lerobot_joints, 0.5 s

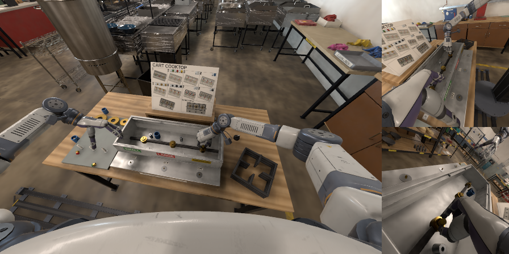R joints 59 33 -88 79 102 -50 -67, 502 -73 862, 0 0 -100, -14 99 0, 9, tips 14 30 124, 17 62 126, 7 45 62, -11 44 55, -22 42 50. L joints 38 67 -43 77 119 -87 -52, 442 391 1012, -44 -23 -87, -47 88 0, 96, tips 15 12 123, 21 -106 124, 4 -106 125, -13 -107 122, -28 -104 102. Torso joints 821. Base. Head 0 52. Camera 125 0 1525, 62 0 -79, 0 -100 0
{"right_j1.pos": 59.1, "right_j2.pos": 33.0, "right_j3.pos": -88.4, "right_j4.pos": 79.5, "right_j5.pos": 102.3, "right_j6.pos": -49.6, "right_j7.pos": -66.5, "right_grip.pos": 9, "right_thumb_x.pos": 14.2, "right_thumb_y.pos": 29.9, "right_thumb_z.pos": 123.9, "right_index_x.pos": 17.2, "right_index_y.pos": 62.0, "right_index_z.pos": 125.6, "right_middle_x.pos": 6.9, "right_middle_y.pos": 45.0, "right_middle_z.pos": 61.8, "right_ring_x.pos": -10.6, "right_ring_y.pos": 43.5, "right_ring_z.pos": 55.3, "right_little_x.pos": -22.3, "right_little_y.pos": 42.5, "right_little_z.pos": 50.3, "left_j1.pos": 37.8, "left_j2.pos": 66.9, "left_j3.pos": -42.6, "left_j4.pos": 77.1, "left_j5.pos": 118.9, "left_j6.pos": -87.2, "left_j7.pos": -52.5, "left_grip.pos": 100, "left_thumb_x.pos": 15.1, "left_thumb_y.pos": 12.0, "left_thumb_z.pos": 123.1, "left_index_x.pos": 21.1, "left_index_y.pos": -105.7, "left_index_z.pos": 124.2, "left_middle_x.pos": 4.0, "left_middle_y.pos": -106.2, "left_middle_z.pos": 125.3, "left_ring_x.pos": -12.5, "left_ring_y.pos": -106.9, "left_ring_z.pos": 121.6, "left_little_x.pos": -28.1, "left_little_y.pos": -104.4, "left_little_z.pos": 102.2, "t1.pos": 820.7, "forward.pos": 0.0, "left.pos": 0.0, "turn_left.pos": 0.0, "pan.pos": -0.1, "tilt.pos": 52.0}

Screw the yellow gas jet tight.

{"right_j1.pos": 59.1, "right_j2.pos": 33.0, "right_j3.pos": -88.5, "right_j4.pos": 79.4, "right_j5.pos": 102.4, "right_j6.pos": -49.7, "right_j7.pos": -66.6, "right_grip.pos": 18, "right_thumb_x.pos": 14.2, "right_thumb_y.pos": 23.9, "right_thumb_z.pos": 123.9, "right_index_x.pos": 15.5, "right_index_y.pos": 70.0, "right_index_z.pos": 125.5, "right_middle_x.pos": 5.8, "right_middle_y.pos": 44.0, "right_middle_z.pos": 73.1, "right_ring_x.pos": -10.3, "right_ring_y.pos": 40.2, "right_ring_z.pos": 64.1, "right_little_x.pos": -21.6, "right_little_y.pos": 40.6, "right_little_z.pos": 55.8, "left_j1.pos": 37.8, "left_j2.pos": 66.9, "left_j3.pos": -42.6, "left_j4.pos": 77.0, "left_j5.pos": 118.9, "left_j6.pos": -87.2, "left_j7.pos": -52.5, "left_grip.pos": 100, "left_thumb_x.pos": 15.1, "left_thumb_y.pos": 12.0, "left_thumb_z.pos": 123.1, "left_index_x.pos": 21.1, "left_index_y.pos": -105.7, "left_index_z.pos": 124.2, "left_middle_x.pos": 4.0, "left_middle_y.pos": -106.2, "left_middle_z.pos": 125.3, "left_ring_x.pos": -12.5, "left_ring_y.pos": -106.9, "left_ring_z.pos": 121.6, "left_little_x.pos": -28.1, "left_little_y.pos": -104.4, "left_little_z.pos": 102.2, "t1.pos": 820.7, "forward.pos": 0.0, "left.pos": 0.1, "turn_left.pos": 0.0, "pan.pos": -0.1, "tilt.pos": 52.0}
